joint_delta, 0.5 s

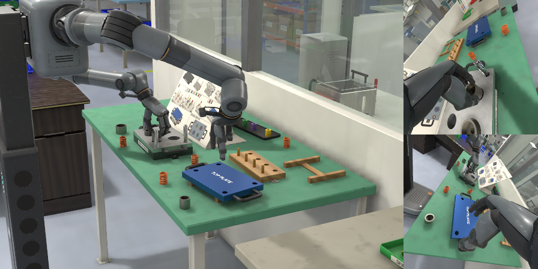R joints 27 98 -54 86 144 -63 -100, 415 -501 194, -1 0 -100, 26 97 0, 75, tips 17 1 124, 28 92 125, 6 92 124, -13 40 66. L joints 5 37 -50 117 28 -53 0, 412 41 81, -1 -1 -100, -55 83 0, 29, tips 17 -23 123, 26 -69 125, 6 -69 124, -13 -42 57. Torso joints 820. Base. Camera -330 -2001 828, 39 86 -33, 91 -42 -1

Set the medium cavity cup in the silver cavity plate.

R500500500500500500500501t500500500i500500500m500500500r500500499 L497495495482496516495486t503476493i499514496m500513495r500500500 B500500500
